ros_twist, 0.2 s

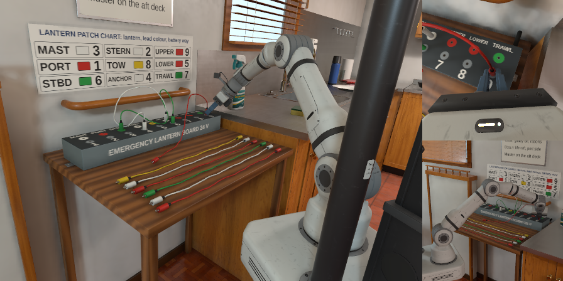R 798 72 87, 38 52 -76, 81 -59 -1, 13. Base. Camera -376 521 392, 87 -35 -33, -35 -93 6

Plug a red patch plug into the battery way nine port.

twist: {linear: {x: 0.000, y: 0.000, z: 0.005}, angular: {x: 0.03, y: 0.00, z: 0.00}}
gripper: {position: 0.028}
cmd_vel: {linear: {x: 0.000, y: 0.000}, angular: {z: 0.00}}
